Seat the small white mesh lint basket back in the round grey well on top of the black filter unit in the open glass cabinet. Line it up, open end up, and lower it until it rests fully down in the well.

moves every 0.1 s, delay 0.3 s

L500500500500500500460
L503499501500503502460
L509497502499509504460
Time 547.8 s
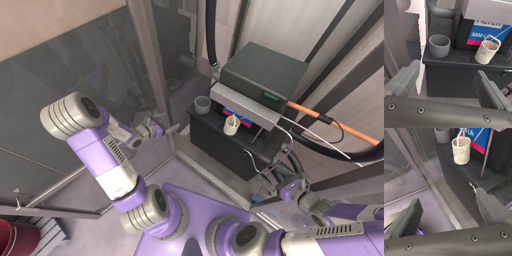C559 R577675303462556574589501545094e587570246 L466672371563539567572502431094e421578310

L513496502498513507460
L515497502499514509463
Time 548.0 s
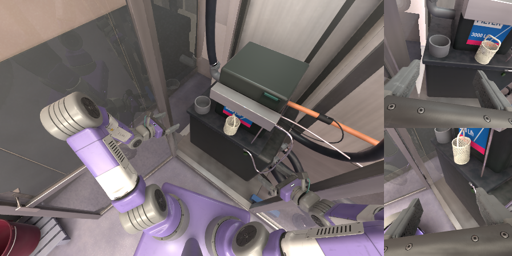C559 R577675303462556574589501545094e587570246 L467672371563540566572502430093e421578310

L516497503499514510500
L517497503500514511500
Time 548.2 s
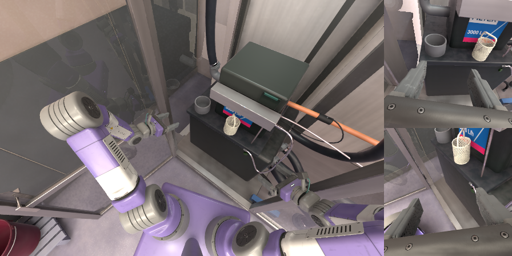C559 R577675303462556574589501545094e587570246 L469672372567543560565504425065e422577310

L518498502501514511500
L519498502501513511500
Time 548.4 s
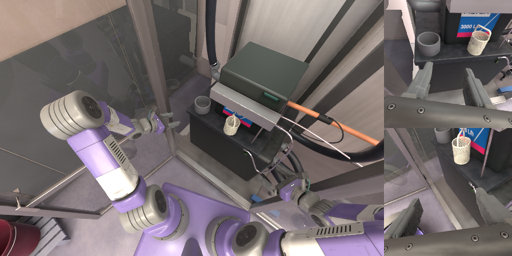C559 R577675303462556574589501545094e587570246 L472671372570548553556508418045e423576309

L520498503502513512500
L521499503504513512500
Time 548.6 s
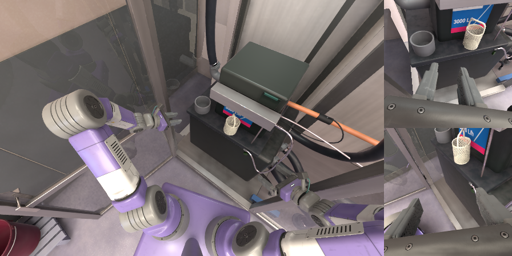C559 R577675303462556574589501545094e587570246 L476670373571554545546513412035e425574309

L522500503505512511500
L522501503505512511500
